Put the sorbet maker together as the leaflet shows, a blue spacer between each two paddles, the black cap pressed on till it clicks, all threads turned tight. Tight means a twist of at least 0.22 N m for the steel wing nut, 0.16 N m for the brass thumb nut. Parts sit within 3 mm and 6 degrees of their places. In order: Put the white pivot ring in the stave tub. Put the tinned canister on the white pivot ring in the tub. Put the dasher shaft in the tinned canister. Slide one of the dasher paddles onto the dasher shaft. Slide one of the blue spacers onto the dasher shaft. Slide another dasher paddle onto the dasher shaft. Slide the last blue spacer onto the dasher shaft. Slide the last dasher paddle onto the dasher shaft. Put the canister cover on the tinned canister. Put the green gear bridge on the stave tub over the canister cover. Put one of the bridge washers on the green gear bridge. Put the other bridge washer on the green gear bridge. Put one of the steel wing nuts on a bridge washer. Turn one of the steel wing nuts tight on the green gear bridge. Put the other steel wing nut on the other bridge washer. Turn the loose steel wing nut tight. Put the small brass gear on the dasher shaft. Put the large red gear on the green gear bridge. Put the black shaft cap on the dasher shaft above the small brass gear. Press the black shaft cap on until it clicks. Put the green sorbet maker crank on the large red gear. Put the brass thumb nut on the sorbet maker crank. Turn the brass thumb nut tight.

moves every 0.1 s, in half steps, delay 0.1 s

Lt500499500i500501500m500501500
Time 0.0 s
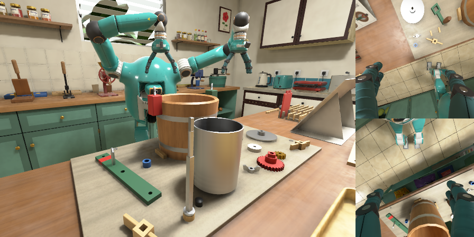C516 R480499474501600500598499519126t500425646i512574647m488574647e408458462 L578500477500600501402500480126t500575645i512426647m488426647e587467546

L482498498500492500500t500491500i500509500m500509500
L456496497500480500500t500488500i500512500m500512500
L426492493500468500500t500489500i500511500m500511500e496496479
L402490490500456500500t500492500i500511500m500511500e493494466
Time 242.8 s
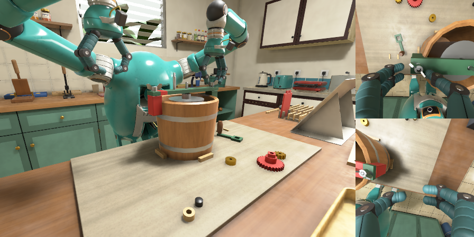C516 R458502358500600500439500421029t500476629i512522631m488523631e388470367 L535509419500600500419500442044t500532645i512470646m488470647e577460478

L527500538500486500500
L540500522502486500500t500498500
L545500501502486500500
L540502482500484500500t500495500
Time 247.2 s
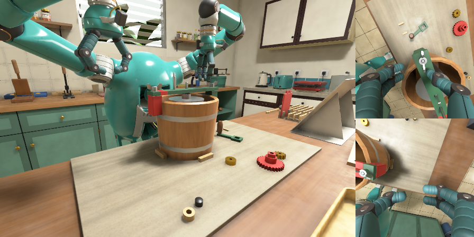C516 R458502358500600500439500421029t500476629i512522631m488523631e389470366 L529506418500600500519500402045t500532646i512470646m488470647e572452478

L536504483t500499500
L516502493
hold
hold
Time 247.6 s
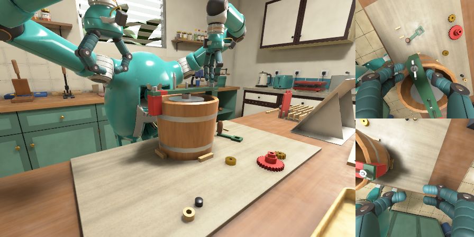C516 R458502358500600500439500421029t500476629i512522631m488523631e389470366 L535506415500600500519500402044t500531646i512470646m488470647e573454478

hold
hold
L500508500500476500500t500495500i500505500m500505500
L500516500500456500500e497492505
L500518500500468500500t500495500i500505500m500505500
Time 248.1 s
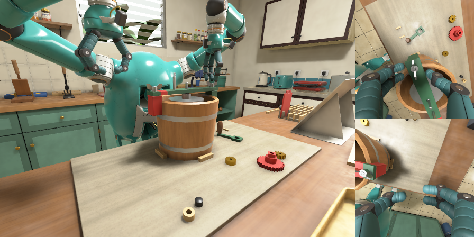C516 R458502358500600500439500421029t500476629i512522631m488523631e388470366 L535506415500600500525500403042t500530646i512471646m488471647e573454478

L500516502t500495500i500505500m500505500
L500514500500498500500t500495500i500505500m500505500
L500510500t500495500i500505500m500505500
L500506500t500495500i500505500m500505500
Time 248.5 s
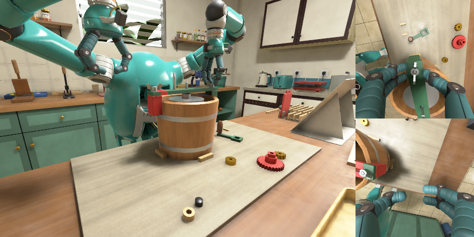C516 R458502358500600500439500421029t500476629i512522631m488523631e388470366 L535510415500600500539500408029t500524646i512478646m488478647e573454479

L500504500t500495500i500505500m500505500
Lt500495500i500505500m500505500
Lt500495500i500505500m500505500
Lt500495500i500505500m500505500
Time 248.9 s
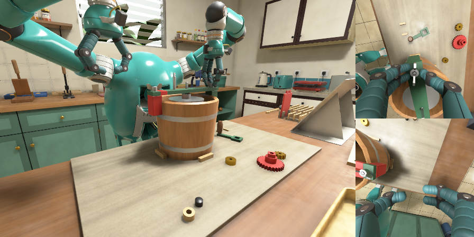C516 R458502358500600500439500421029t500476629i512522631m488523631e388470366 L535511415500600500539500408018t500518646i512483646m488483647e573454478

Lt500499500i500505500m500505500
Li500505500m500505500
Li500501500m500503500
Lt500489496i500505497m500506497
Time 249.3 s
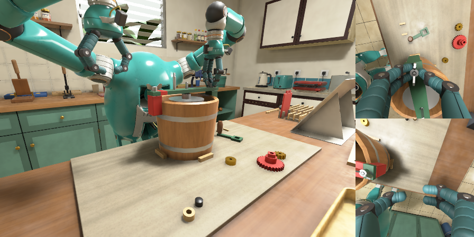C516 R458502358500600500439500421029t500476629i512522631m488523631e389470366 L535511415500600500539500408011t500516646i512488647m488488647e573454478

Lt500480491i500511494m500512494
L500500500500506500500t500475487i500517492m500516492
L500500502500544500500
L500500502500582500500t500478489
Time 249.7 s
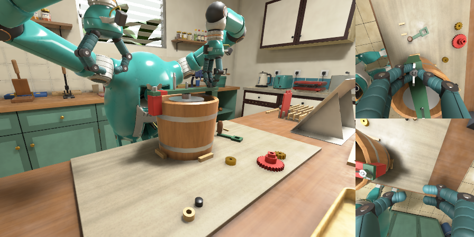C516 R458502358500600500439500421029t500476629i512522631m488523631e388470366 L535511415500600500534500406006t500513645i512490646m488491646e573454478

L500498502500602500500e509516496
L502498502498606500500
L502500502498604500500
L502500500500606500500
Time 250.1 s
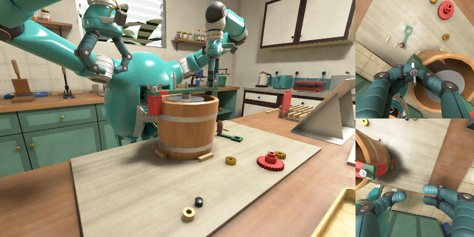C516 R458502358500600500439500421029t500476629i512522631m488523631e388470366 L535511415500600500462500408006t500513645i512489646m488492645e575458477

L502498500500606500500e507518493
L504498501498604500500
L504500501498604500500
L502500498498606500500i500518492m500511495e506516493
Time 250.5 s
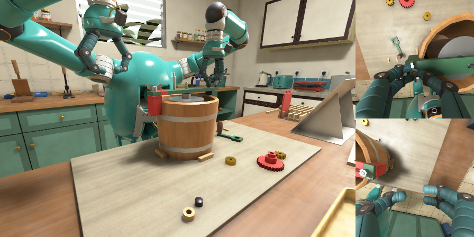C516 R458502359500600500439500421029t500476629i512522631m488523631e388470366 L535511415500600500408500461005t500513645i512489646m488493645e577462475

L503500496498606500500
L503500496498600500500
L503500496500562500500i500520491m500509496
L501500494500526500500
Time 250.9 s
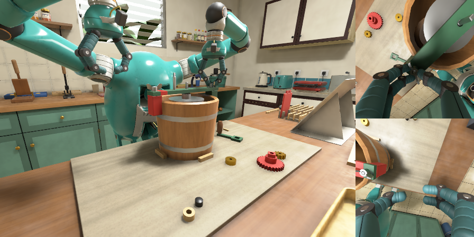C516 R458502359500600500439500421029t500476629i512522631m488523631e388470367 L535511416500600500405500531006t500513645i512486647m488495645e578466474

L501500494500506500500i500522490m500507497
hold
L501500494500504500500
L501500494500520500500
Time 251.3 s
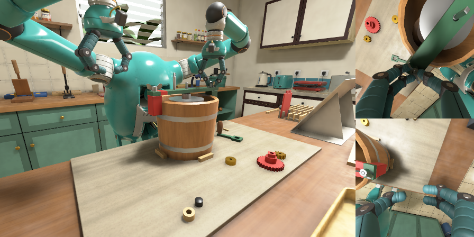C516 R458502359500600500439500421029t500476629i512522631m488523631e388470367 L535511416500600500406500535006t500513645i512486647m488495645e579467474

L499500494498532500500
L499500494498524500500i500524489m500505497
Lm500501499
L498500491500504502500i500525488m500498501
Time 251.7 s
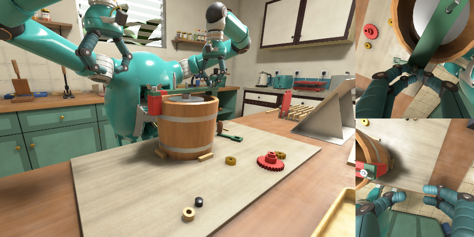C516 R458502359500600500439500421029t500476629i512522631m488523631e388470367 L535511416501600500413500549004t500513645i512485647m488499643e579468473

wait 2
Lt500483492i500520492
L498498491t500494498i500507498m500499500
L498496491t500501500i500499500
Lt500502500i500498500m500498500
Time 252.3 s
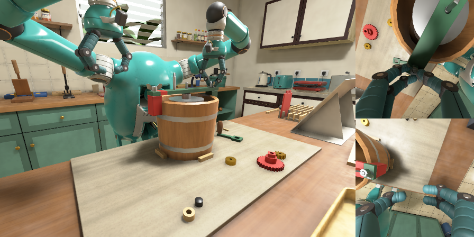C516 R458502359500600500439500421029t500476629i512522631m488523631e388470367 L535511416500600501413500549006t500514645i512484647m488498643e579468473

L497496493t500502499i500497499m500496500
L497490493t500503499i500497499m500494500
L497466495t500512499i500489499m500479503e488476500
L501446494t500520500i500481499m500469503
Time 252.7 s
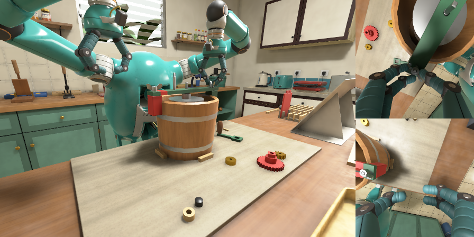C516 R458502358500600500439500421029t500476629i512522631m488523631e388470367 L535509415500600500413500550014t500518645i512480647m488494643e579468473

L524442482t500514500
L549458467500498500500i500494500m500486501e489482496
L573500452500496498500t500501500i500501500m500496501e495492497
L585536444500496498500e502516488
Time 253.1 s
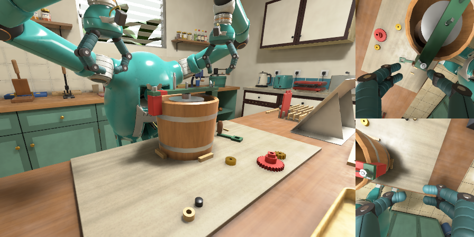C516 R458502359500600500439500421029t500476629i512522631m488523631e388470366 L542499410499600500413499549051t500534645i512465646m488467646e576463473

L590556441500496500500i500502500e506532481
L590560441498496500500
L588558440498496498500
L588560440498496498500
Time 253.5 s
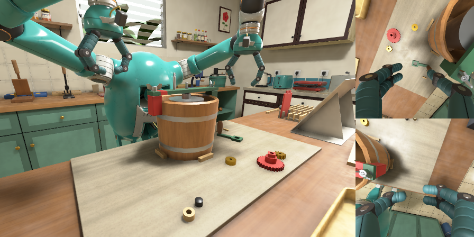C516 R458502358500600500439500421029t500476629i512522631m488523631e389470366 L561510397499600501411499546050t500534645i512467646m488467647e576468469

L587564442498496500500
L585570444498496500500
L575580450498496498500
L564592456498496498500
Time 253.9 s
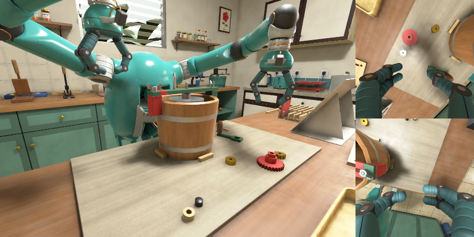C516 R458502358500600500439500421029t500476629i512522631m488523631e389470366 L580524385499600501410499544050t500534645i512467646m488467647e574477460

L550604465
L533610476498498498500
L517600487
L507580495498498500500
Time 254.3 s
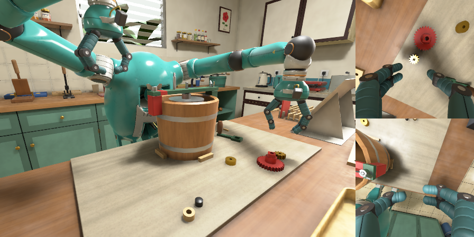C516 R458502358500600500439500421029t500476629i512522631m488523631e389470366 L589546379500600501409500542050t500534645i512467646m488467647e571489451

L502544498
hold
hold
L500500500
hold
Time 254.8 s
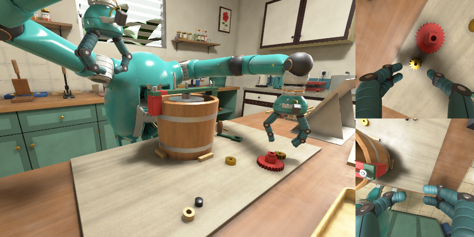C516 R458502358500600500439500421029t500476629i512522631m488523631e388470366 L590554379500600500409500541050t500534645i512467646m488467647e571494451

hold
L498522500
L496542501
L496550501
L498544502
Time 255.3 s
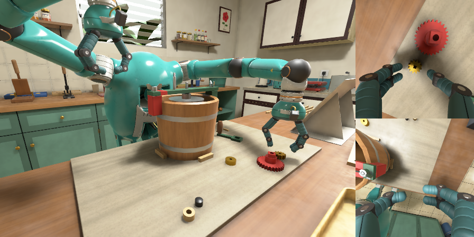C516 R458502358500600500439500421029t500476629i512522631m488523631e388470366 L589560379500600500409500541050t500534645i512467646m488467647e571497451

L498538502
L498528500
L500516500
hold
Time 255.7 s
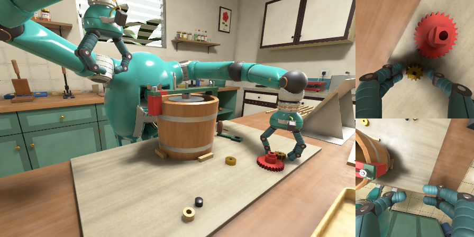C516 R458502359500600500439500421029t500476629i512522631m488523631e389470366 L589567379500600500409500541050t500534645i512467646m488468646e571501451

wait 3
L498502500t500496500i500505500m500504500
L498500500
L498498500t500496500
Lt500496500i500505500m500505500
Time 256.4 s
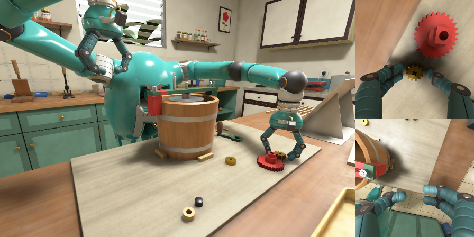C516 R458502358500600500439500421029t500476629i512522631m488523631e389470366 L589567379501600500409501541045t500532645i512470646m488468646e572501451

Lt500496500m500504500
Lt500496500i500504500m500504500
L502500500t500496500i500504500m500504500
Lt500496500i500504500m500504500
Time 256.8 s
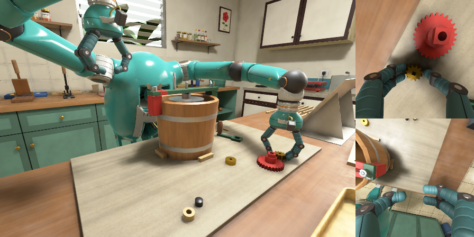C516 R458502358500600500439500421029t500476629i512522631m488523631e388470366 L589567379500600500409500541036t500527645i512475646m488473646e572501451

Lt500496500i500504500m500504500
Lt500496500i500504500m500504500
Lt500496500i500504500m500504500
Lt500496500i500504500m500504500
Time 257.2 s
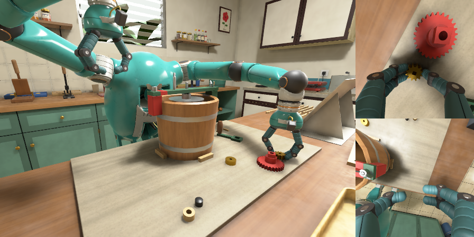C516 R458502358500600500439500421029t500476629i512522631m488523631e388470366 L589567379500600500409500541027t500522645i512479646m488478646e572501451

Lt500501500i500499500m500504500
Lt500499500i500501500m500500501
Lt500494498i500504499m500503499
Lt500490497i500508498m500505498
Li500507498m500506498
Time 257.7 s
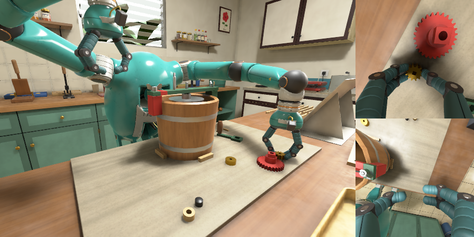C516 R458502358500600500439500421029t500476629i512522631m488523631e389470366 L589567379500600500409500541023t500521645i512481646m488481647e572501451

Rt500494506i500506506m500506506 Lt500491497i500507498m500506498
Rt500479515i500522515m500522515
Rt500465517i500540516m500539516
Rt500460510i500543509m500543509
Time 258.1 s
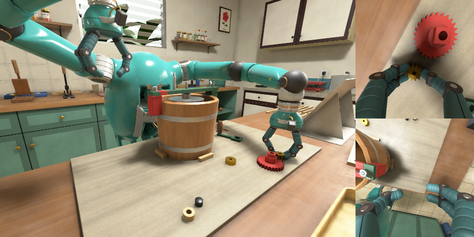C516 R458502358500600500439500421056t500463641i512536642m488537642e389470366 L589567379500600500409500541022t500520645i512482646m488481646e572501451

hold
Rt500483498i500514498m500514498
Rt500492498m500504499
hold
